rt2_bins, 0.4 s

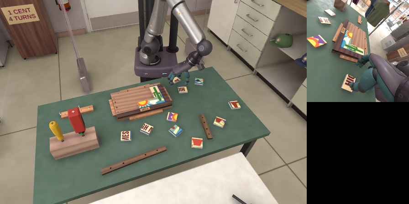R 351 154 912, 1 5 -100, -2 -100 -5, 58, tips 15 10 124, 24 84 125, 6 84 125, -10 40 66, -21 39 60. Base. Camera 1212 -4 1675, -69 1 -73, 2 100 0

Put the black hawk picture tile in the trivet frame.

0 89 194 126 122 127 102 101 128 128 128 128 128 128 128 128 128 128 128 128 128 128 128 128 128 128
